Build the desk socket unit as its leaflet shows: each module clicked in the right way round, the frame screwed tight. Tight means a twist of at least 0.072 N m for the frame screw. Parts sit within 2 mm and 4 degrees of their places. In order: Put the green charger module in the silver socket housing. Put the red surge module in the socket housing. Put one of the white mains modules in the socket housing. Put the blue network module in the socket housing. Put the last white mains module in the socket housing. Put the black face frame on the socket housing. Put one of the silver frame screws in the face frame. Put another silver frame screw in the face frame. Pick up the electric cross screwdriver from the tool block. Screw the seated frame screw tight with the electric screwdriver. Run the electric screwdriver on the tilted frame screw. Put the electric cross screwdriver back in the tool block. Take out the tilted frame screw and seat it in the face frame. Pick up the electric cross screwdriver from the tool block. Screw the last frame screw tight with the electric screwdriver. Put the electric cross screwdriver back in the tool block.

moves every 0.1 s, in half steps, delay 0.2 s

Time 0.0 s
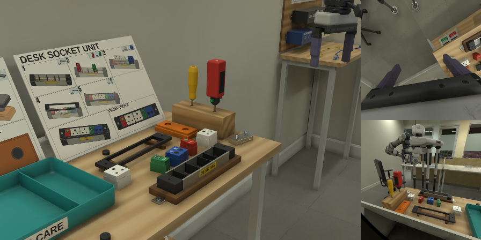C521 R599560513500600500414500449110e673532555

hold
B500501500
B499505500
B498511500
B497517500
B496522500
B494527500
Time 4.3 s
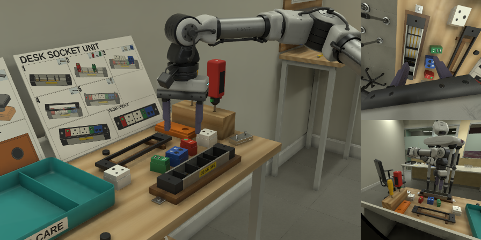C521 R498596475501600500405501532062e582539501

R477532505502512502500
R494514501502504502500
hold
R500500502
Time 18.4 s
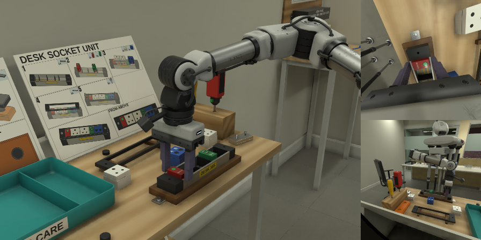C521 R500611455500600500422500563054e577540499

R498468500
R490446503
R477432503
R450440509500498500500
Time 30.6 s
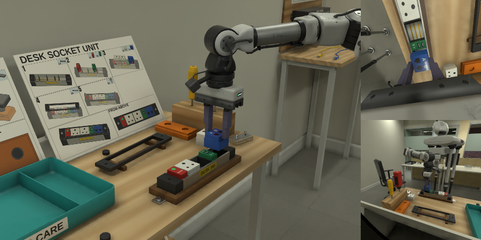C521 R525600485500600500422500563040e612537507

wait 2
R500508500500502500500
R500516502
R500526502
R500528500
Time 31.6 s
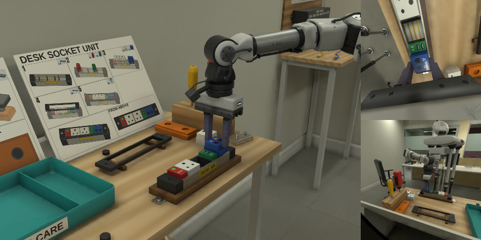C521 R524606486500600500422500563040e612540508

hold
R502510500
R502514500
R502522500
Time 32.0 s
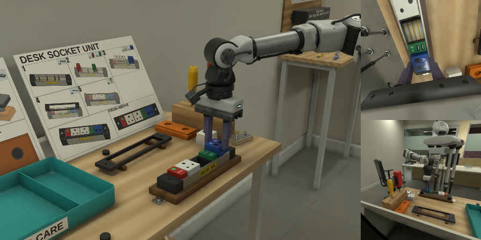C521 R524607486499600500422500563040e612540508

R502526500
R502530500
R502528500
R502520500
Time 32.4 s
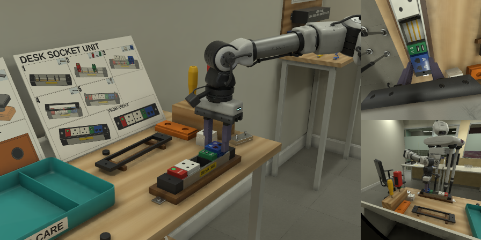C521 R524610486499600500423499563040e611542508

hold
hold
R502510500
R502502500500500500514
hold
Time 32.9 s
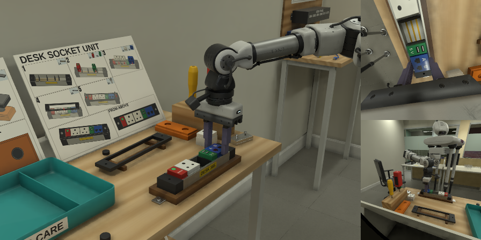C521 R524611486499600500422500563040e611542508

R502500500
hold
hold
hold
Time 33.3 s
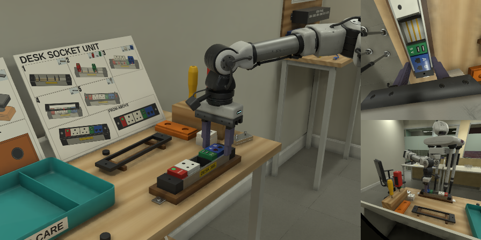C521 R525611486499600500422500563054e612542508

R500498500
R500484500
R500464502
R498442516
R497434534
R495450564500496498500
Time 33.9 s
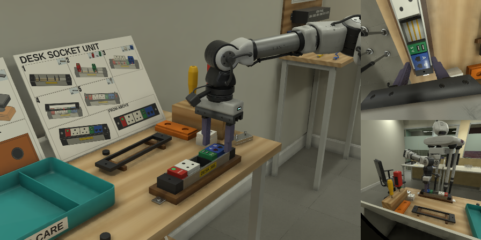C521 R525606486499600500422500563054e612539507

R490476594500494498508
R490508612500492500500
R489530616500492500500
R492544600
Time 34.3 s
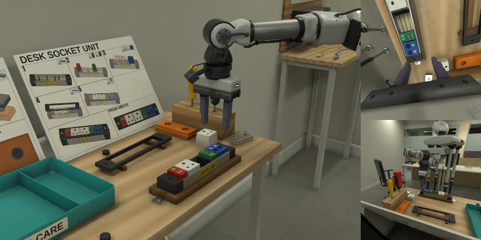C521 R523597501500600500421500561054e613539507

R493548578502496500500
R495538546
R497524522502498500500
R499512506
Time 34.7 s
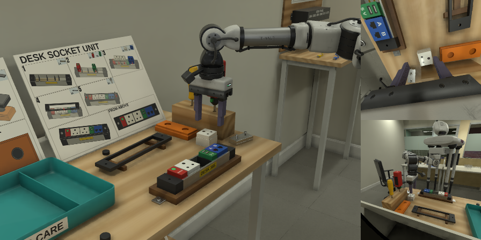C521 R522606519500600499418500558062e611545509

hold
hold
hold
hold
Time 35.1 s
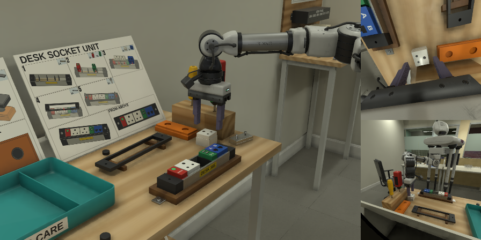C521 R522608521500600500418500557062e611546509

R498512498
R496526497
R497534495
R496530497
R498518498
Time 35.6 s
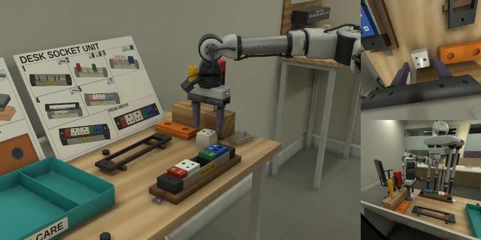C521 R521612520500600500418500557062e610548509

hold
hold
R500500500500500500469
hold
hold
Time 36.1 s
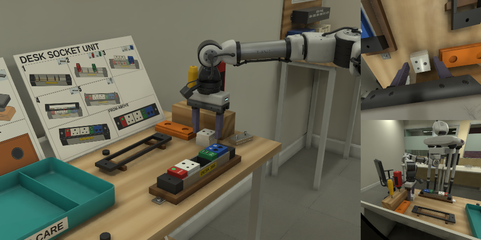C521 R521614520500600500418500557062e610549510

hold
hold
hold
hold
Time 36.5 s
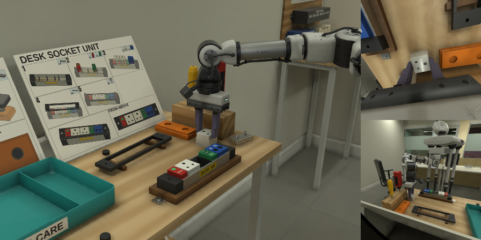C521 R521614520500600500418500557040e610549510

hold
R501486496
R498472488
R495452467
R492442444500502500500
R487436421500504500500
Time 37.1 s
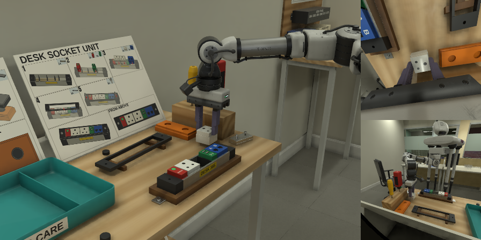C521 R520609517500600500418500558040e610546509

R485440405498504500500
R483454392498504500500
R482470388500504500500
R482492386500506500500
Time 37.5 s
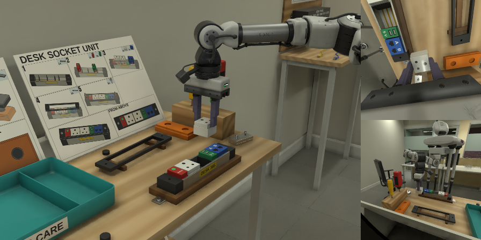C521 R517597499500600500420500560040e607538507

R482506388
R485518405498504500500
R488522430498504500500
R494520459
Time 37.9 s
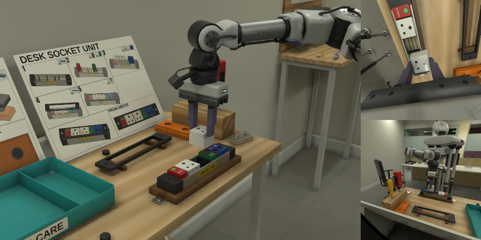C521 R514598477500600501422500562040e599535505

R497516481
R499508496
hold
hold
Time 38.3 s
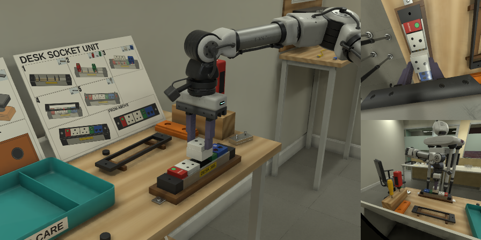C521 R513601471500600500423500563040e596536505

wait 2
R500508500
R500516500
R500524500
R500526500
R500524498
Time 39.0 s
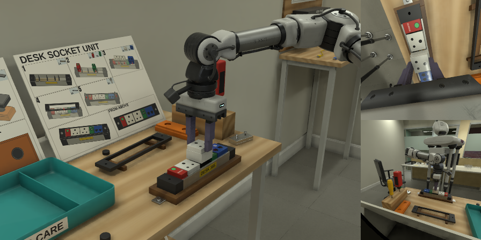C521 R513603471500600500423500563040e596538505

R500518500
R500510500
hold
hold
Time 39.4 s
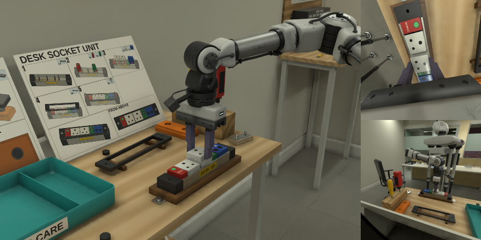C521 R513607471500600500423500563040e596539505

hold
R500508500
R500510500
R500512500
R500510500
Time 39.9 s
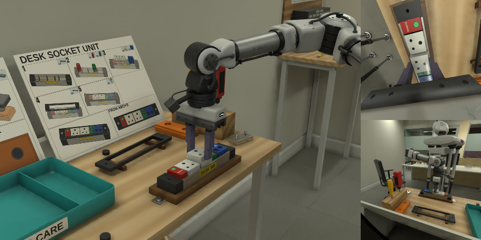C521 R513608471500600500423500563040e596539505

hold
hold
R500502500
R500500500500500498511
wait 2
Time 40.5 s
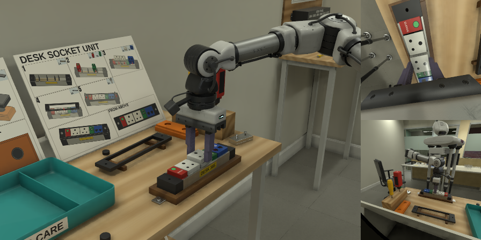C521 R513608471500600500423500563040e596540505

hold
hold
hold
hold
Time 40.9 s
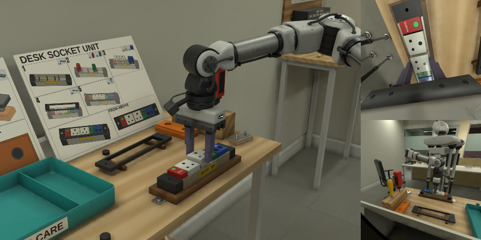C521 R513608471501600500423500563051e595540505

R500492500
R500484500500500500463
R500482500
R500484500500500502500
hold
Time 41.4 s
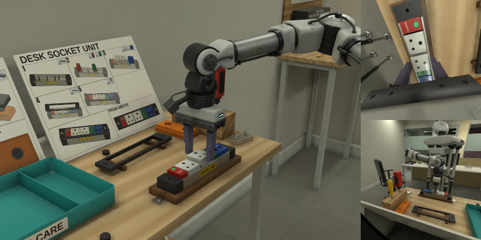C521 R513606471501600500423501563051e596538505

hold
hold
R498500500
hold
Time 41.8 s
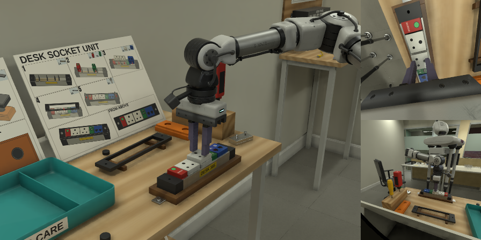C521 R513605471500600500423500563014e596538505

hold
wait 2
R500506500
R500512500
R500520500
